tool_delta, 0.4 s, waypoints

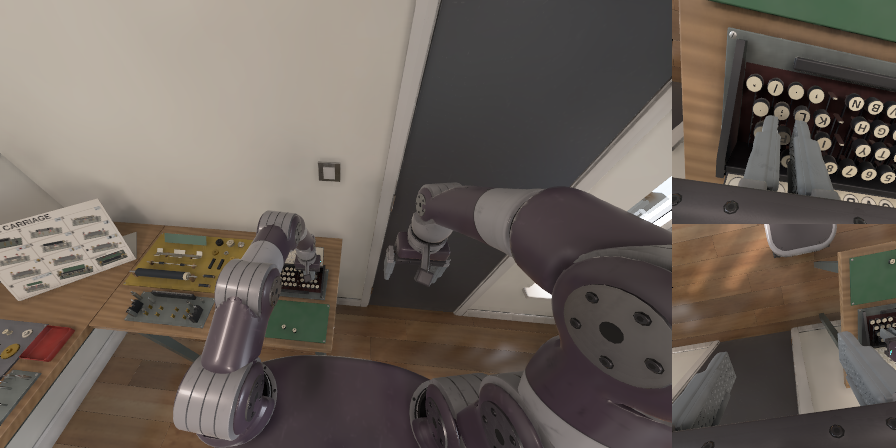R 172 489 287, 0 100 0, -100 0 9, 94. L -108 876 504, 0 100 0, -100 0 8, 14. Base. Camera 931, 0 74 67, 100 0 0

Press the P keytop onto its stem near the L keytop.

R500500500 L500500501500500500515 B500500500
